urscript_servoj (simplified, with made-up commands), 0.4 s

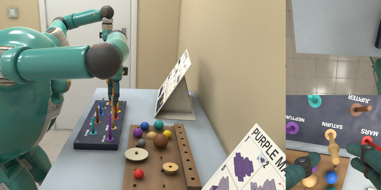R joints 112 49 -69 118 102 -88 -9, 370 -26 143, -6 7 -100, -24 97 8, 37, tips 0 -26 145, 12 25 147, -12 32 147. L joints 133 132 -93 126 -71 104 -67, 283 460 216, 0 0 -100, 0 -100 0, 126, tips 0 75 145, 12 -74 147, -12 -74 147. Torso joints 418. Base. Camera 482 -1042 508, 0 95 -32, 100 1 3
right: servoj([1.9476, 0.8542, -1.2107, 2.0646, 1.7888, -1.5381, -0.1650])
right: rq_move(179)
right: set_thumb([0.000, -0.026, 0.145])
right: set_index([0.012, 0.025, 0.147])
right: set_middle([-0.012, 0.032, 0.147])
left: servoj([2.3258, 2.3033, -1.6181, 2.2031, -1.2461, 1.8110, -1.1676])
left: rq_move(0)
left: set_thumb([0.000, 0.075, 0.145])
left: set_index([0.012, -0.074, 0.147])
left: set_middle([-0.012, -0.074, 0.147])
set_torso([0.418])
set_base([0.000, 0.000, 0.0000])

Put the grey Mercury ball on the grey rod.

right: servoj([1.9628, 0.8574, -1.1965, 2.0583, 1.8109, -1.5522, -0.1664])
right: rq_move(184)
right: set_thumb([0.000, -0.027, 0.146])
right: set_middle([-0.012, 0.026, 0.147])
set_base([0.000, 0.000, 0.0001])
